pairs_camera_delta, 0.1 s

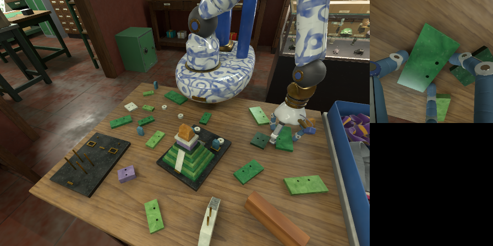R 351 45 647, 7 72 69, -94 -19 28, 72, tips 0 -50 147, 34 20 147, -36 21 147. Base. Camera 1318, -7 -72 -69

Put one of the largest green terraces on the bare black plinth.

position x=+0 y=+0 z=+1 rotation rx=+0.1 ry=+0.0 rz=-0.1 grip=-20 thumb thumb_x=+0 thumb_y=+10 thumb_z=-1 index index_x=-11 index_y=-7 index_z=-3 middle middle_x=+12 middle_y=-8 middle_z=-3 | base forward=+0 left=+0 turn_left=+0.0
